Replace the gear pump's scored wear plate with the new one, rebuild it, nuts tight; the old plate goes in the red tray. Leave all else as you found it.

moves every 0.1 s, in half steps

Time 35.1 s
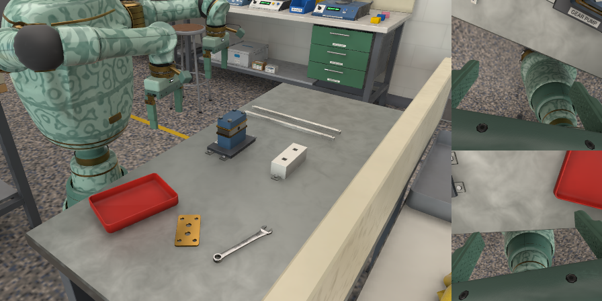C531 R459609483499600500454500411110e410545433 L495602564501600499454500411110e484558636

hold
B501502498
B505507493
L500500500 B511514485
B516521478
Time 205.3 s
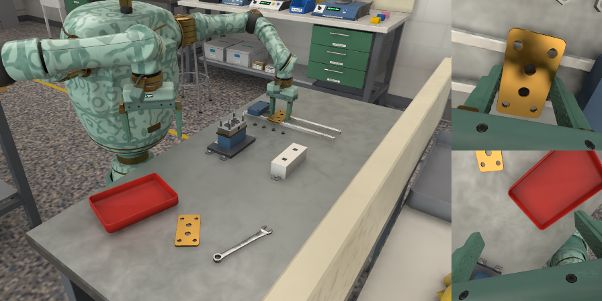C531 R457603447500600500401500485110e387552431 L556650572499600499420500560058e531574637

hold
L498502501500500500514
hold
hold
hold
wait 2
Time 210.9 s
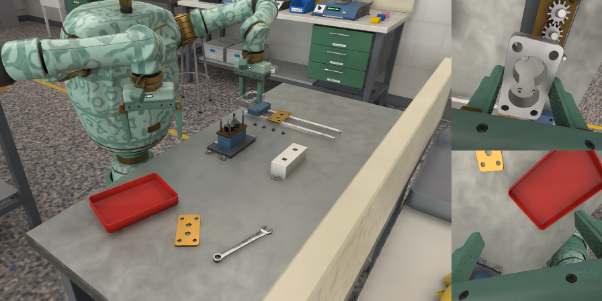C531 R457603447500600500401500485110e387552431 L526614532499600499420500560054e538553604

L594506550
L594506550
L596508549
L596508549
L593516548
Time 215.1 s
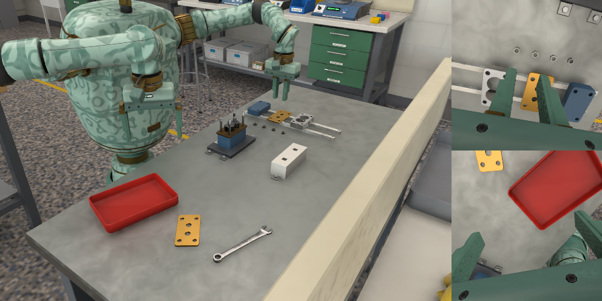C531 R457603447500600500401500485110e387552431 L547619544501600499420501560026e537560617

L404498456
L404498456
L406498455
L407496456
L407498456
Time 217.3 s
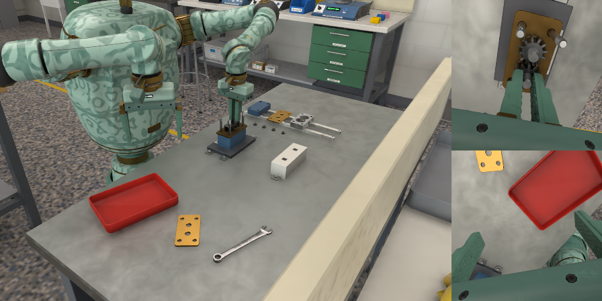C531 R457603447500600500401500485110e387552431 L510628526500600499420500560011e538558591

L498450501
L498446501
L498444501
L499446498
L508448494
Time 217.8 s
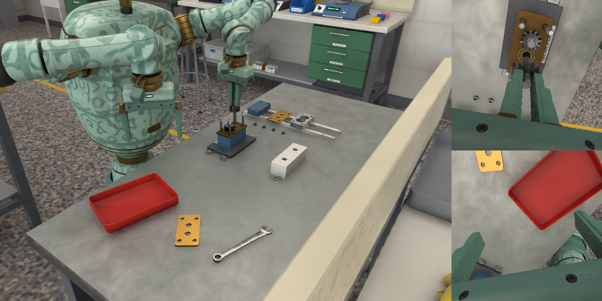C531 R457603447500600500401500485110e387552431 L510614526500600499420500560011e536549593

L522454486
L546476471
L570496456
L585508446
L590510444
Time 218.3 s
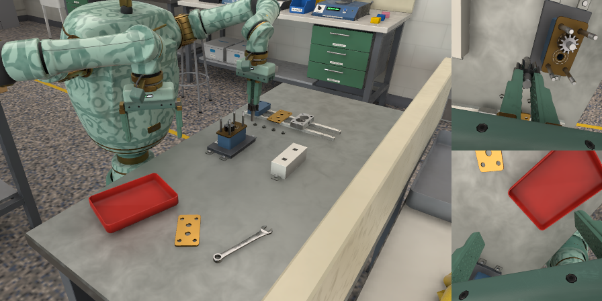C531 R457603447500600500401500485110e387552431 L526611515499600500420499560011e536550588

L590510444
L590510444
L590510444
L589514446
L573528455
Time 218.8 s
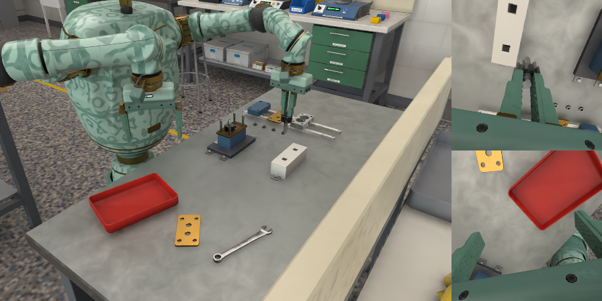C531 R457603447500600500401500485110e387552431 L550614501499600500420499560011e534558573

L555540467
L533546481
L516544492
L504528498
L500508500
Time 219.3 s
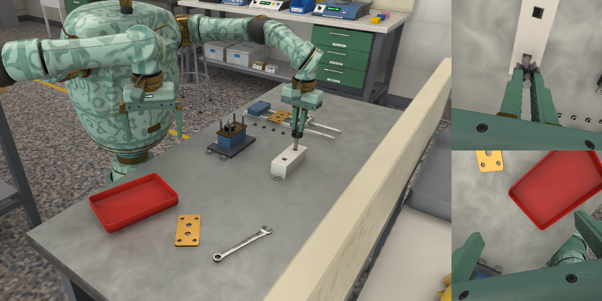C531 R457603447500600500401500485110e387552431 L557624497500600499420500560011e533566565

hold
hold
L498504501
L498510501
L498512501
L498510501
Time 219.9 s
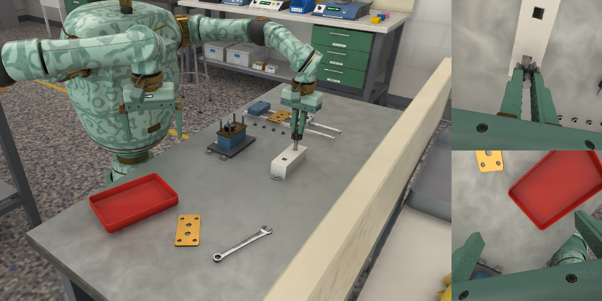C531 R457603447500600500401500485110e387552431 L557626497500600499420500560011e533567565

hold
hold
hold
L498512501e499500498
L498526501
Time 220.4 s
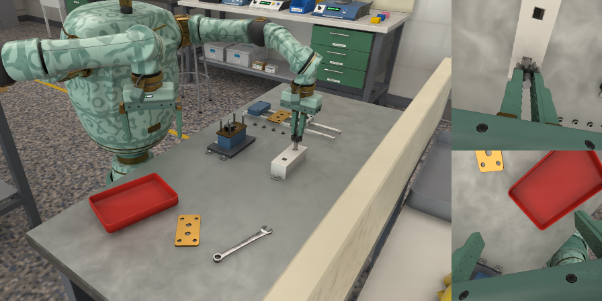C531 R457603447500600500401500485110e387552431 L557628497500600499420500560011e533568565

L501532502
L501532502
L498524501
L498516501
L498506501
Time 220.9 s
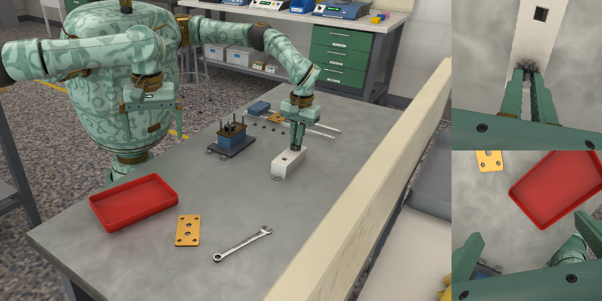C531 R457603447500600500401500485110e387552431 L557635497500600499420500560011e533572565

hold
hold
L500502500500500500515
hold
hold
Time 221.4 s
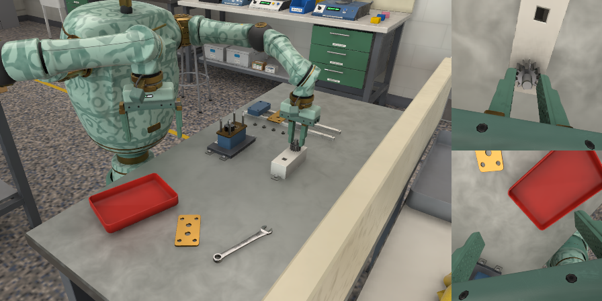C531 R457603447500600500401500485110e387552431 L557636497500600499420501560026e533572565

L498500501
hold
hold
hold
L499478503
L496454502
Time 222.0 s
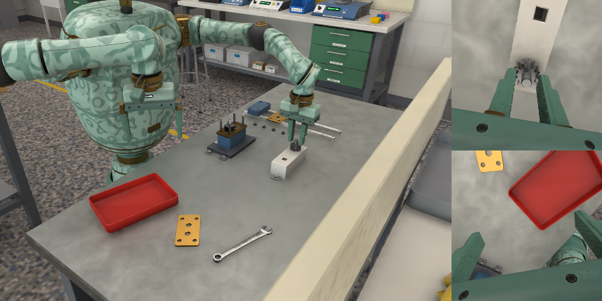C531 R457603447500600500401500485110e387552431 L557633497500600499420501560026e533571565

L486432507
L469426514
L443442525e511450542
L420468537e513456554
L408486544
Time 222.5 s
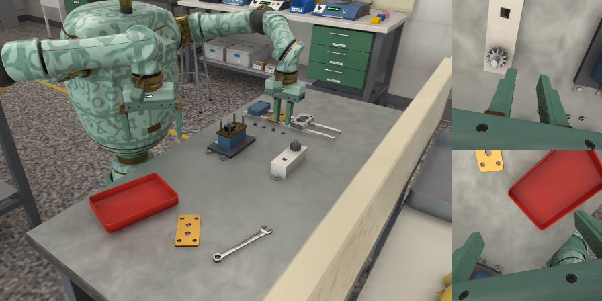C531 R457603447500600500401500485110e387552431 L543619503501600498420502560026e535560574

L406492545
L403496544
L403496544
L406496545
L408500544
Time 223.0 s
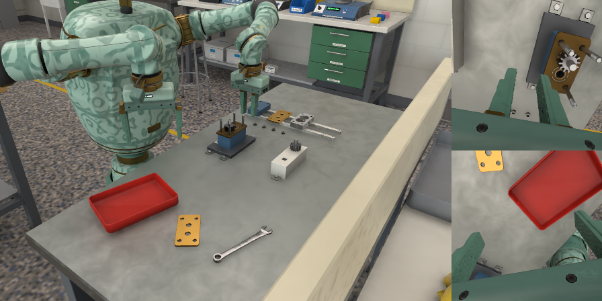C531 R457603447500600500401500485110e387552431 L518619514501600498420502560026e536554584

L413510541
L426524535
L454540520
L481550508
L496544502
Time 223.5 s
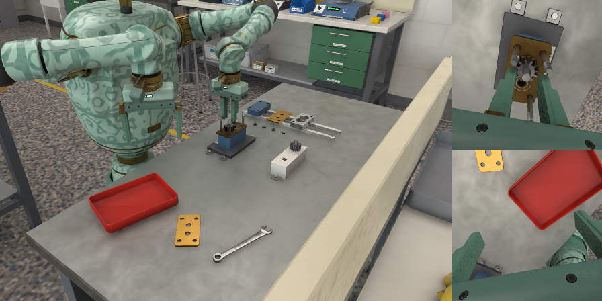C531 R457603447500600500401500485110e387552431 L505628520500600499420501560026e537555583

L501532502
L498516501
L498504501
hold
L500498500500500500474
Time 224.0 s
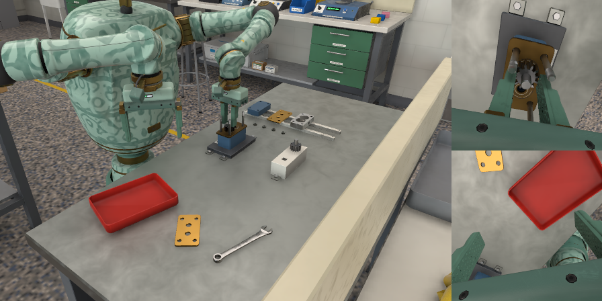C531 R457603447500600500401500485110e387552431 L505631520500600499420500560026e537558583

hold
hold
hold
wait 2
L498480501
L498460501
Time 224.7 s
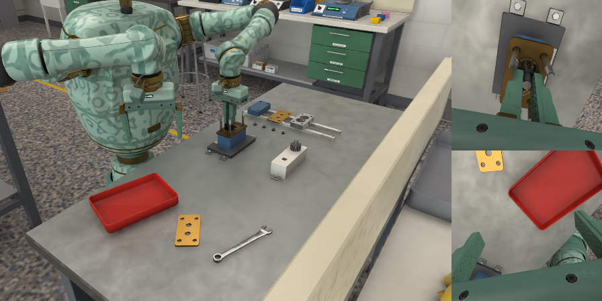C531 R457603447500600500401500485110e387552431 L505628520500600499420500560011e537557583

L498448501
L499446503
L500446500
L502446499
L505450493
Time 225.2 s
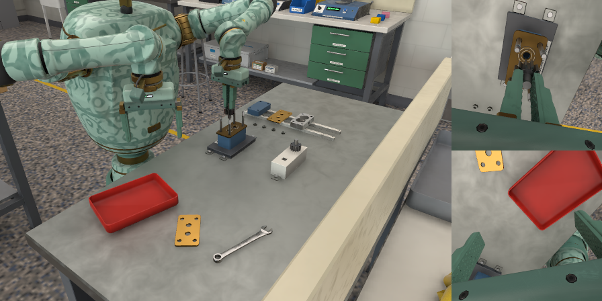C531 R457603447500600500401500485110e387552431 L505614520500600499420500560011e535549585

L517456484
L537476467
L554494449
L567506438
L573508432
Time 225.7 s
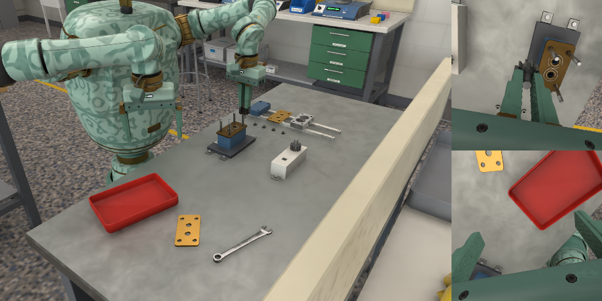C531 R457603447500600500401500485110e387552431 L518610508499600500420500560011e534549580

L575510431
L575510431
L575512431
L574516434e476530433
L564528441e473532435
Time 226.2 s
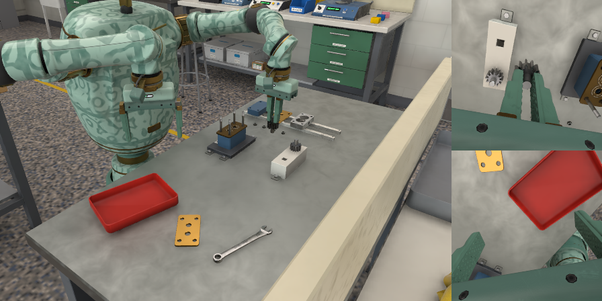C531 R457603447500600500401500485110e387552431 L538614490499600500420499560011e530557564

L552540452
L537552467
L526556480
L512552489
L504544495
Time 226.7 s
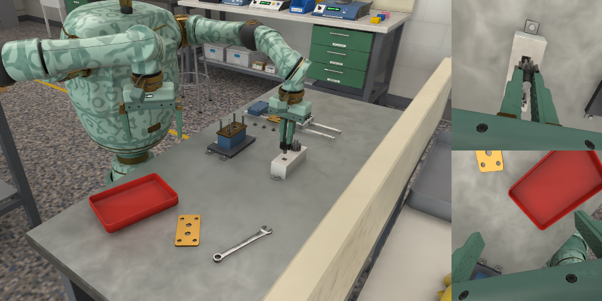C531 R457603447500600500401500485110e387552431 L546627483499600499420500560011e525567553

L502524499
hold
L498498501
hold
L498500501
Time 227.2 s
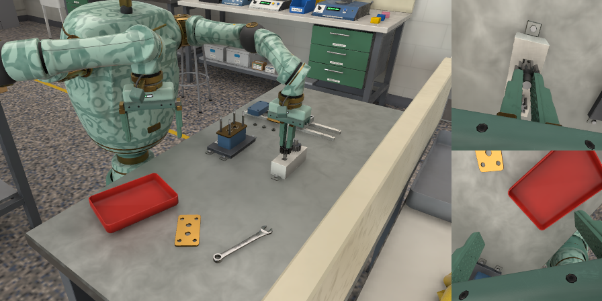C531 R457603447500600500401500485110e387552431 L546629483500600499420501560011e525569552

L498506501
L499510503
L499512503
L499510503
L498506501
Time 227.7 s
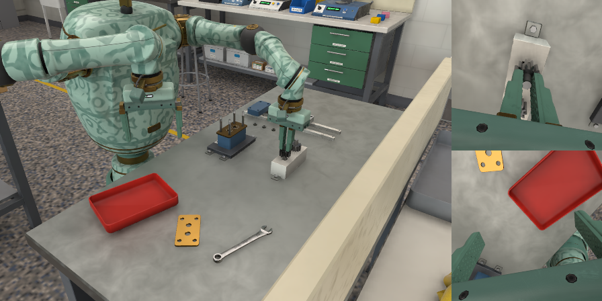C531 R457603447500600500401500485110e387552431 L546633483500600499420500560011e525571552

hold
hold
hold
L500504500
L500512500
L500514500
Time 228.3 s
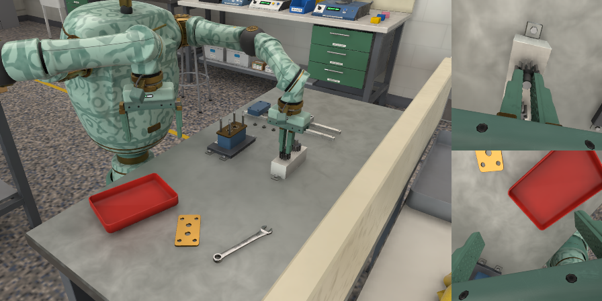C531 R457603447500600500401500485110e387552431 L546635483500600499420500560011e525572552

L498512501
hold
hold
hold
L499504503500500500515
hold
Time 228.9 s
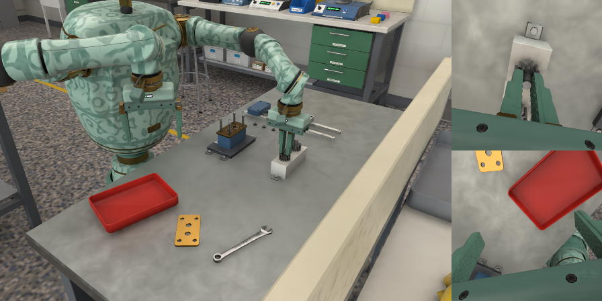C531 R457603447500600500401500485110e387552431 L546636483500600499420501560016e525573552

hold
L500498500
hold
hold
hold
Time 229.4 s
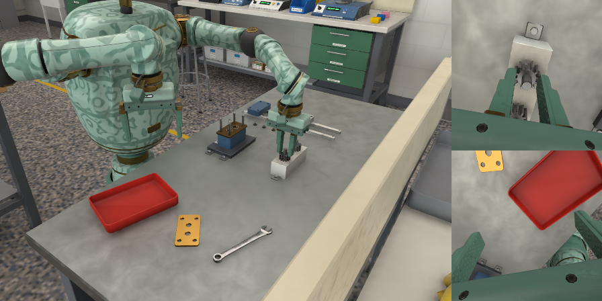C531 R457603447500600500401500485110e387552431 L546636483500600499420501560026e525573552

R509502518500504500466 L498476501
R524506537500510500500 L500452504
R537508557500516500500 L504436525
R547510572500520500500 L507432548e531448554
R552514581502522499500 L513446577
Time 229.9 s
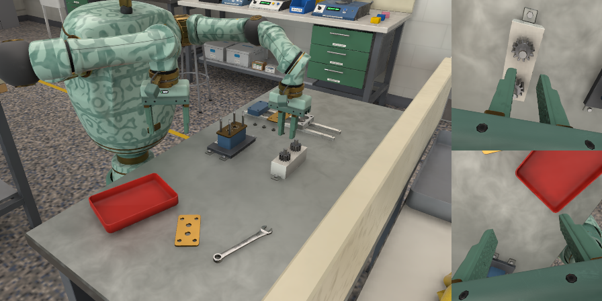C531 R466605460499600500400499498076e398552432 L547622490500600498420501560026e529565559

R554514585501524497500 L517464597
R555514584501524497500 L517474606
R555514584502524499500 L517474606
R554514585502524499500 L517474606
R553514583500524500500 L517474606
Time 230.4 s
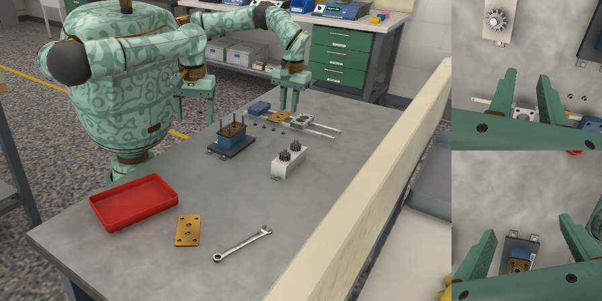C531 R481610482500600500402500521076e420554439 L552615517500600498420502560026e538559587

R553514583500524500500 L518474608
R553514583501524497500 L518476608e499488598
R554514585501524497500 L516476607
R553514583502524499500 L516474607
R555514582502524499500 L517476606
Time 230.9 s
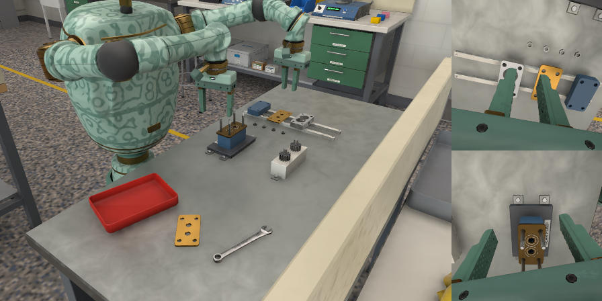C531 R495614504499600500410499543076e441557454 L557609546500600498420501560026e537557614

R555514582499522498500 L517476606
R553514578499522498500 L517476606
R547514572501522497500 L516476600
R533520550501518497500 L511480578
R519524528500512500500 L508486554
